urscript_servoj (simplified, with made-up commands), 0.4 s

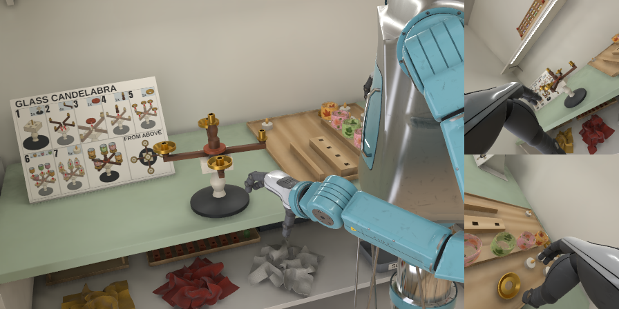R joints -45 12 69 108 62 -59 -22, 75 -616 125, 0 0 -100, 82 -57 0, 67, tips 15 6 125, 23 88 125, 6 87 125. L joints -24 29 -13 133 45 -32 -27, 325 113 173, 39 -37 -84, -62 57 -54, 96, tips 15 12 123, 21 -106 124, 4 -106 125. Torso joints 417. Base. Camera 171 1050 763, 21 -87 -44, -98 -19 -8
right: servoj([-0.7913, 0.2176, 1.2025, 1.8884, 1.0747, -1.0321, -0.3815])
right: rq_move(78)
right: set_thumb([0.015, 0.006, 0.125])
right: set_index([0.023, 0.088, 0.125])
right: set_middle([0.006, 0.087, 0.125])
left: servoj([-0.4129, 0.5103, -0.2216, 2.3293, 0.7905, -0.5602, -0.4793])
left: rq_move(0)
left: set_thumb([0.015, 0.012, 0.123])
left: set_index([0.021, -0.106, 0.124])
left: set_middle([0.004, -0.106, 0.125])
set_torso([0.417])
set_base([0.000, 0.000, 0.0000])

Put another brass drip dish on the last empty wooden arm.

right: servoj([-0.7606, 0.2299, 1.0942, 1.7061, 1.2226, -0.9445, -0.7236])
right: rq_move(77)
right: set_thumb([0.016, 0.006, 0.125])
left: servoj([-0.4133, 0.5112, -0.2213, 2.3292, 0.7913, -0.5592, -0.4797])
